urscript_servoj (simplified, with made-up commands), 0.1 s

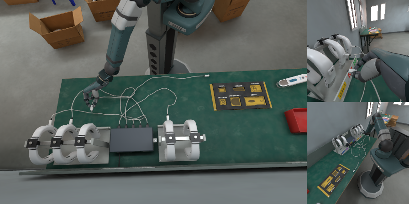R joints 105 60 88 -29 61, -88 -720 186, 37 -67 -64, -86 -52 4, 0, tips 16 37 123, 17 59 125, 7 45 63. Torso joints 716. Base. Camera 361 -732 989, -21 25 -94, 82 57 -3
servoj([1.8239, 1.0417, 1.5380, -0.4977, 1.0673])
rq_move(254)
set_thumb([0.016, 0.037, 0.123])
set_index([0.017, 0.059, 0.125])
set_middle([0.007, 0.045, 0.063])
set_torso([0.716])
set_base([0.000, 0.000, 0.0000])

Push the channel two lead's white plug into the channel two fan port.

servoj([1.7977, 1.0870, 1.4497, -0.4544, 1.0682])
rq_move(255)
set_thumb([0.018, 0.053, 0.117])
set_index([0.019, 0.042, 0.118])
